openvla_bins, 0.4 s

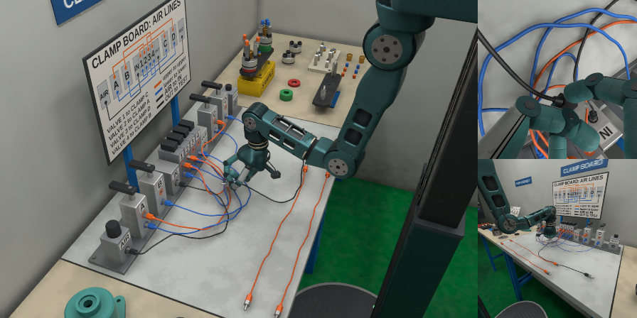R -19 84 1349, -53 78 33, -77 -28 -57, 23, tips 0 29 103, 14 8 135, -13 7 136. Base. Camera 973, 0 -77 -64

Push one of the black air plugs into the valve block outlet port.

112 80 182 118 175 159 14 128 128 128 128 128 128 128 128 128 128 128 128
